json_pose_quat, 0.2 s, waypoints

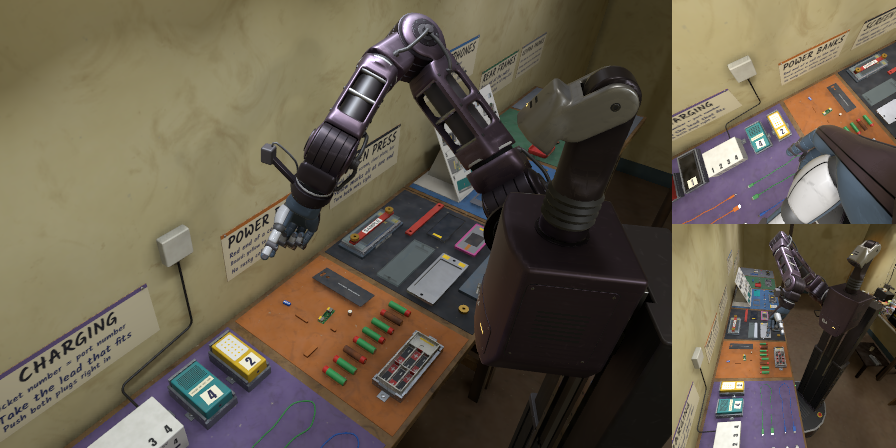R 461 -32 1337, 39 62 -68, 11 -76 -64, 60, tips 13 -11 103, 13 88 104, 5 37 62, -9 33 56, -18 32 50. Base. Camera 275 568 1885, 10 -78 -62, -99 -15 2
{"arm": {"position": [0.461, -0.032, 1.337], "rotation": [0.345, -0.915, 0.016, -0.208], "gripper": 0.060, "thumb": [0.013, -0.011, 0.103], "index": [0.013, 0.088, 0.104], "middle": [0.005, 0.037, 0.062], "ring": [-0.009, 0.033, 0.056], "little": [-0.018, 0.032, 0.050]}, "base": [0.000, 0.000, 0.000]}

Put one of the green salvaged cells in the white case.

{"arm": {"position": [0.437, -0.007, 1.299], "rotation": [0.456, -0.882, 0.075, -0.089], "thumb": [0.013, -0.010, 0.103], "index": [0.014, 0.089, 0.104], "middle": [0.005, 0.036, 0.063], "little": [-0.018, 0.033, 0.051]}}
